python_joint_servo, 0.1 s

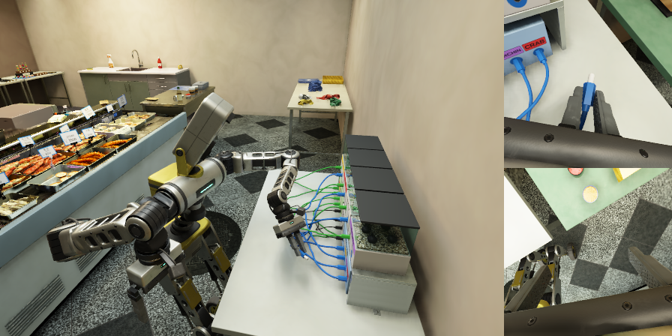R joints 165 70 -138 88 -70 115 -167, 351 -460 360, 0 0 -100, 0 -100 0, 110. L joints 93 33 -97 114 -128 63 66, 502 30 161, 60 -29 -74, -43 -90 0, 16. Torso joints 382. Base. Camera 760 -751 911, -45 77 -45, 87 50 -2
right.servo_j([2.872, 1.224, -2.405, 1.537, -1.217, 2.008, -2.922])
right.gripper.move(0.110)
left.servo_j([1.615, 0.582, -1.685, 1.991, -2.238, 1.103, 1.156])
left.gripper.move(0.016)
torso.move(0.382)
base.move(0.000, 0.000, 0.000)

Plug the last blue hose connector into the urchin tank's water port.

right.servo_j([2.873, 1.219, -2.403, 1.531, -1.214, 2.011, -2.925])
left.servo_j([1.644, 0.526, -1.673, 1.936, -2.237, 1.222, 1.292])
left.gripper.move(0.000)
torso.move(0.379)
